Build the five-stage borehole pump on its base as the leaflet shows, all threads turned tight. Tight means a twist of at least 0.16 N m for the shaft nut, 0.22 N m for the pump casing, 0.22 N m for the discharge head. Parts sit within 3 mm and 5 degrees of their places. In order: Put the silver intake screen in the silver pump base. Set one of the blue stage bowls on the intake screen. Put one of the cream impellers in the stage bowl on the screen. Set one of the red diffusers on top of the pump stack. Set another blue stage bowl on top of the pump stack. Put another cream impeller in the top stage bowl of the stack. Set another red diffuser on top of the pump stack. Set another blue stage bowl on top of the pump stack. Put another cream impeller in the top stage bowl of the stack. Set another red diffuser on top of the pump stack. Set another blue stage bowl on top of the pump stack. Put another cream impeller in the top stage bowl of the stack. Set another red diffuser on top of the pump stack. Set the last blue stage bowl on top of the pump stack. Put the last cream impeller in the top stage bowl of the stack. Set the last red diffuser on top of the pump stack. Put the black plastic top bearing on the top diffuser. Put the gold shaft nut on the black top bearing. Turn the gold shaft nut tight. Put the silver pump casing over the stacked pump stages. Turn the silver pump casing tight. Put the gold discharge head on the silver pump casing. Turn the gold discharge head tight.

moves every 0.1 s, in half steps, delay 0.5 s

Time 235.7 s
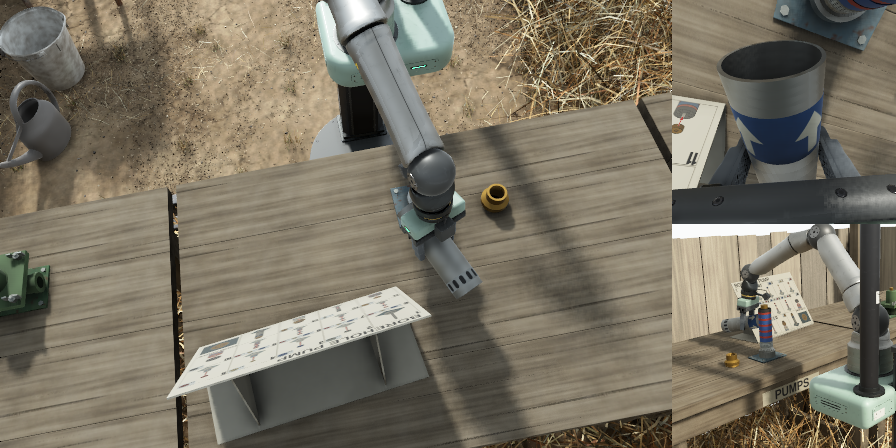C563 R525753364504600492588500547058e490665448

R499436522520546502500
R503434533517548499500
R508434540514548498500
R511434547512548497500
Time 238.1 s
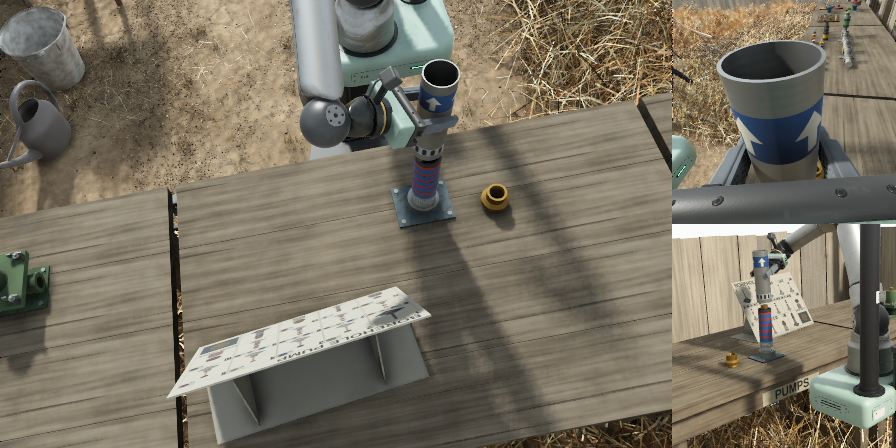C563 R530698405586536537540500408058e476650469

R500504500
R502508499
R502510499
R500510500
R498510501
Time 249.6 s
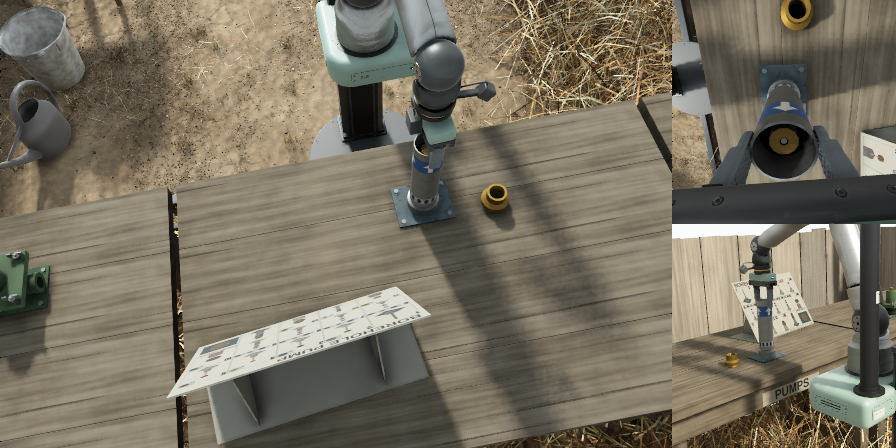C563 R525729403500600500501500400058e502639484

hold
R497498499500498500514
hold
hold
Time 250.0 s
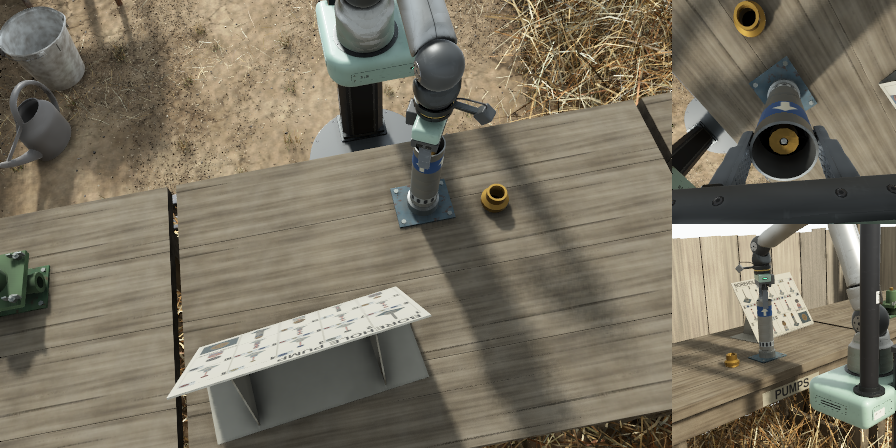C563 R525729403500600500464500407058e503639485

hold
R501502502500476500500
R501502502500436500500
R500500500500406500500
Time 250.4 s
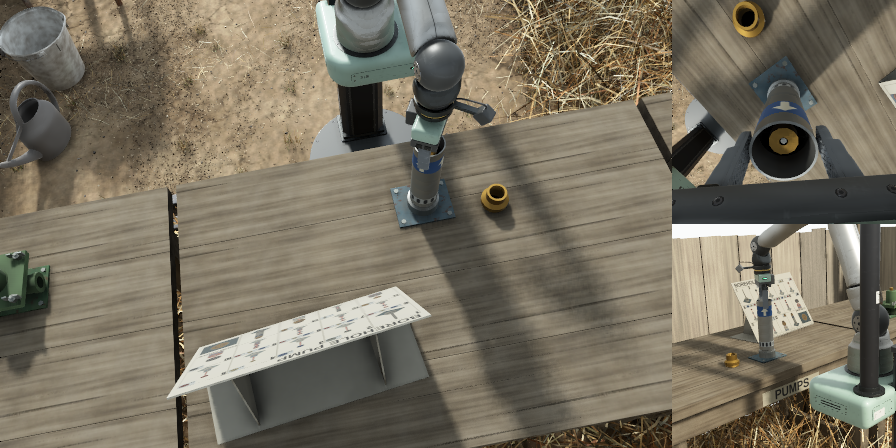C563 R525729403500600500464500407072e503639485

R500500500501398502500
R500500500501396502500
R500500500500396500500e482502494
R500500500500398500500
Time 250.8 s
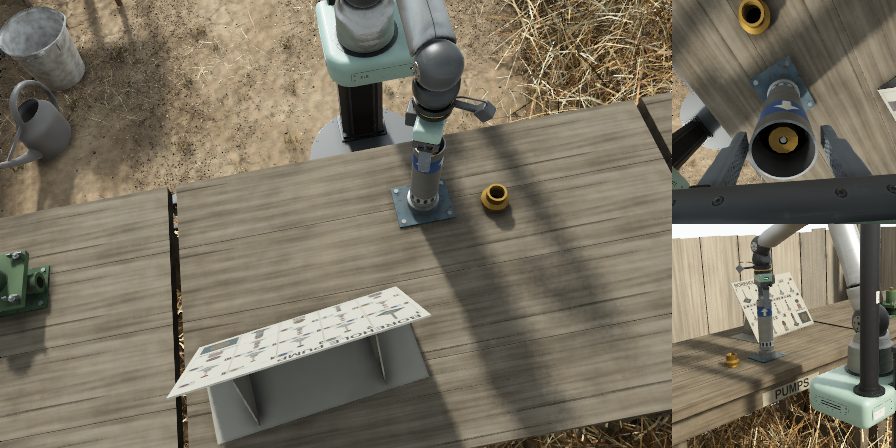C563 R525729403500600500486500401072e503639485

R500500500500396500500
R502500499502396499500
R500500500502398499500
R500500500500398500500
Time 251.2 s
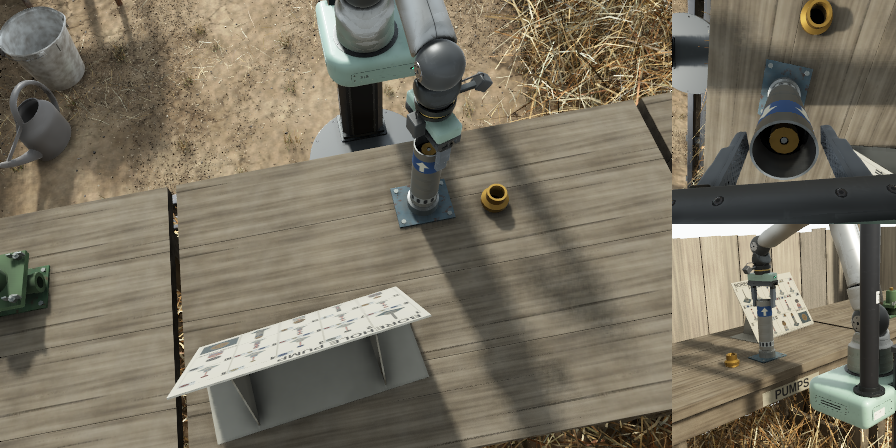C563 R525729403500600500560500420072e500639484

R500500500500396500500
R500500500500396500500
R500500500500396500500
R500500500500396500500e480502493
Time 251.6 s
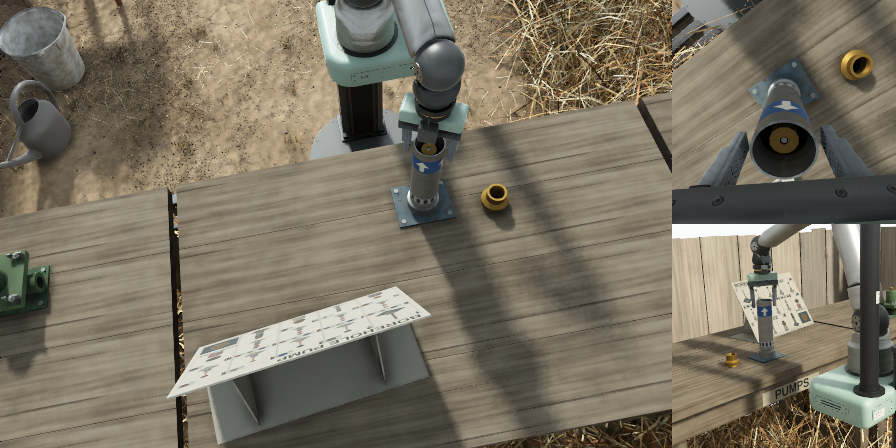C563 R525729403500600500599500485072e497640483

R500500500500396500500
R498500501500398500500
R500500500500398500500
R500502500500396500500
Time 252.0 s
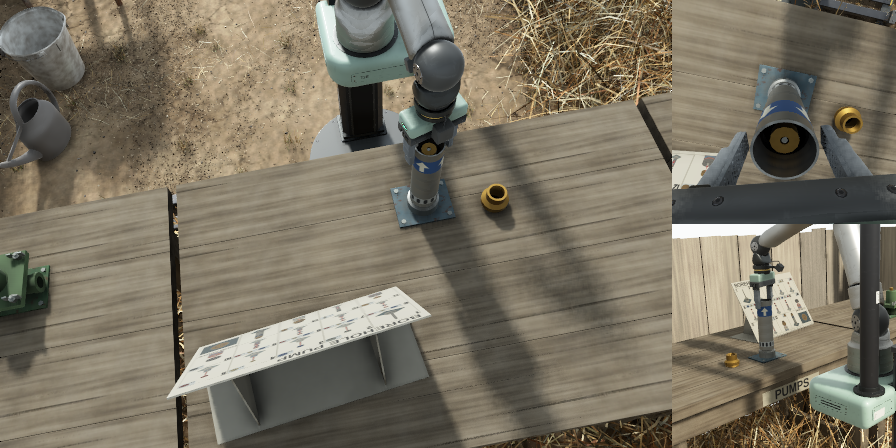C563 R525729403500600500580500560072e495640482

R500500500500396500500
R500500500500398500500e475508491
R500500500500398500500
R500500500500396500500
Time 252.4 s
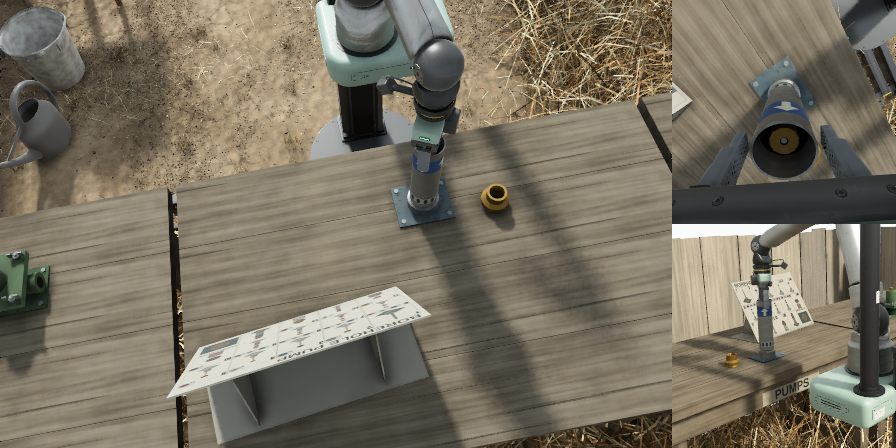C563 R525729403500600500514500599072e490641481

R500500500500396500500
R499500498500420500500
R500500500500462500500
hold
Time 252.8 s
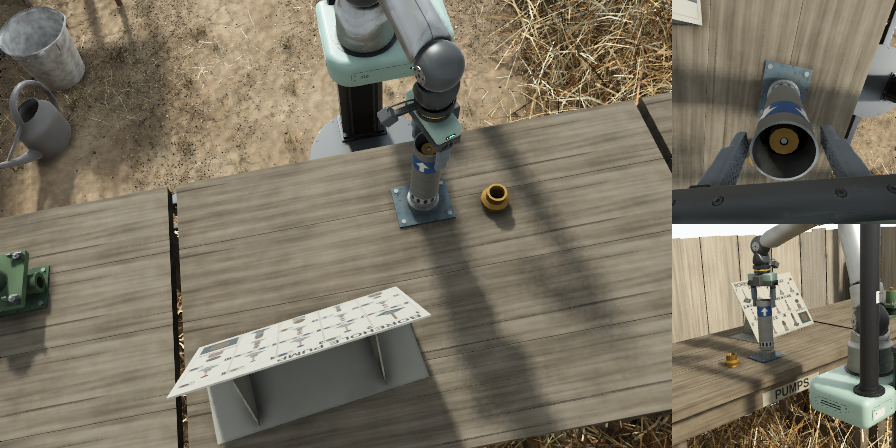C563 R525729403500600500440500580072e486642479

hold
hold
R500500500500502500470
hold
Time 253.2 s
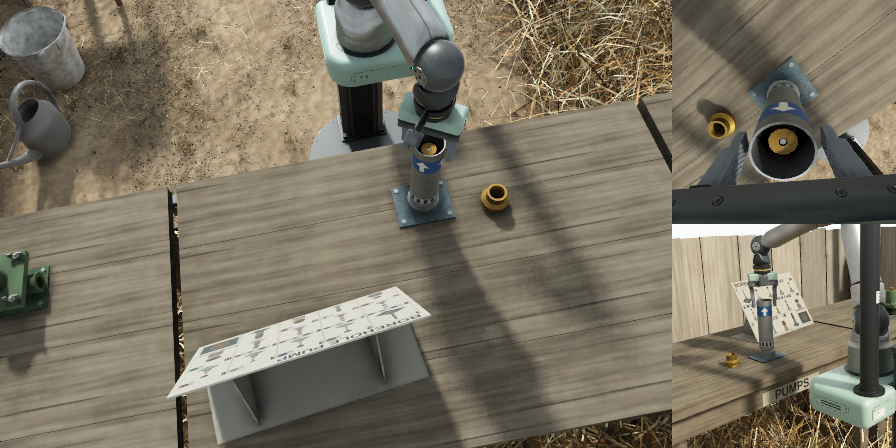C563 R525729403500600500407500536072e482644477

R500500500500500500500
hold
R500500500500524500500
R500500500500566500500
R500500500500596500500
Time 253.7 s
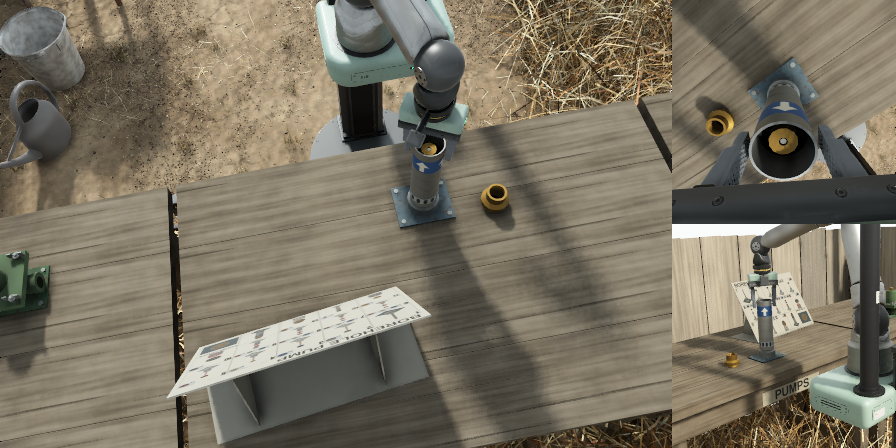C563 R525729403500600500407500536058e482644477

R500500500500604500500
R500500500498606501500
R500500500498606501500e518494508
R500500500500606500500
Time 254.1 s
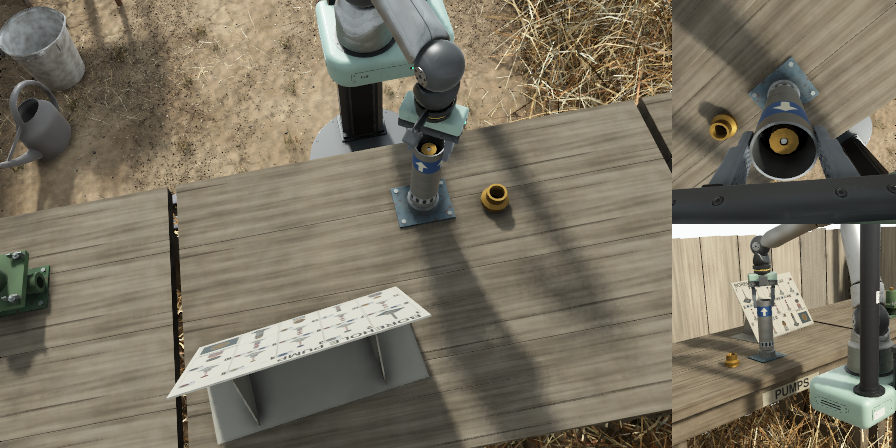C563 R525729403500600500417500556058e484643478

R500500500500606500500
R500500500500606500500
R500500500500606500500
R499500498500606500500
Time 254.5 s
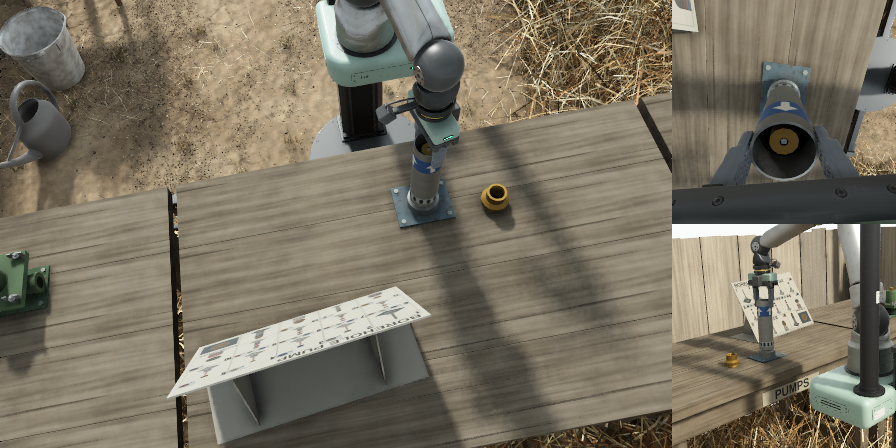C563 R525729403500600500483500599058e489641480

R499500498500604500500
R499500498500604500500
R499500498500606500500
R499500498500606500500
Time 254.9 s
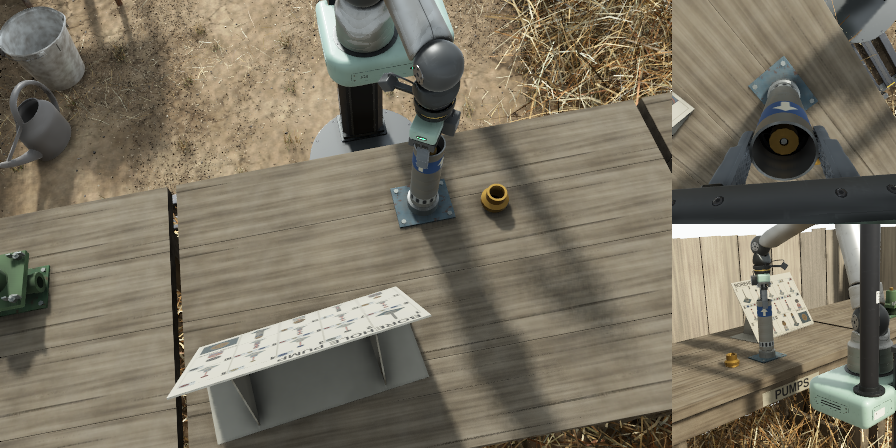C563 R525730403500600500559500581058e493640482

R499500498500606500500
R499500498500606500500
R499500498500606500500
R499500498500606500500
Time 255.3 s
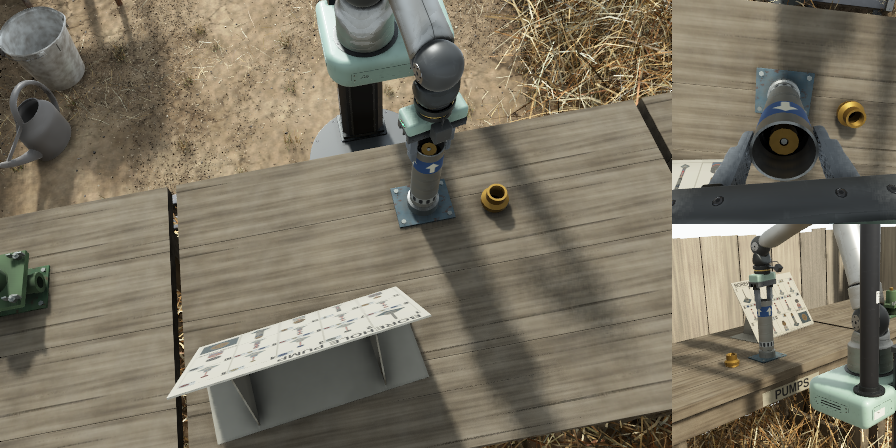C563 R525730403500600500599500514058e497639483

R497500499500606500500e504500500
R497500499500606500500
R497500499500606500500
R497500499500606500500
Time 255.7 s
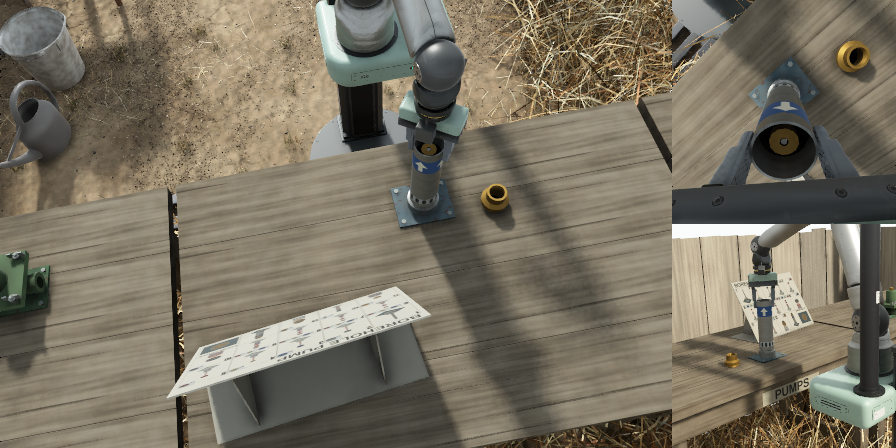C563 R525730403500600500579500438058e500639484

R497500499500606500500
R497500499500582500500
R498500501500540500500
hold
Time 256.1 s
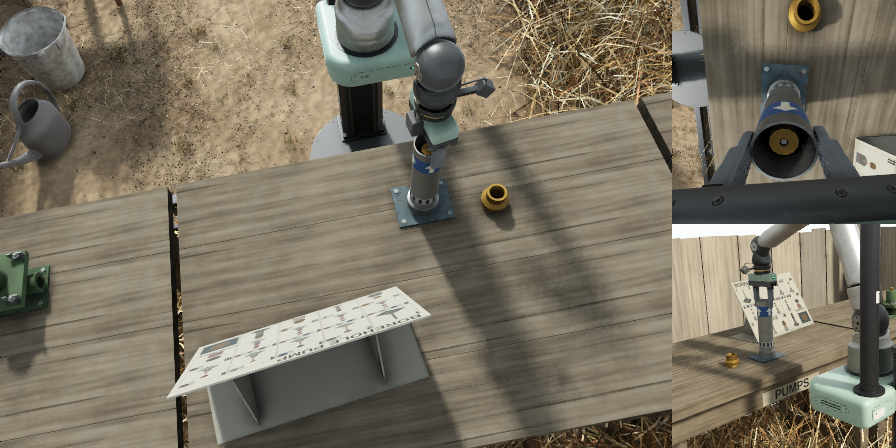C563 R525730403500600500510500401058e502639484

hold
R498500501500498500514
hold
hold
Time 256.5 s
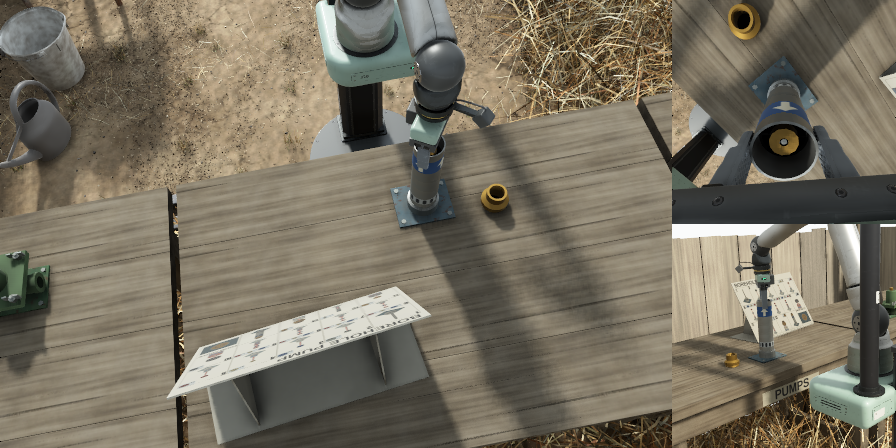C563 R525730403500600500454500411058e504639485

R500500500500500500500
R500500500500492500500
R500500500500456500500
R500500500500418500500
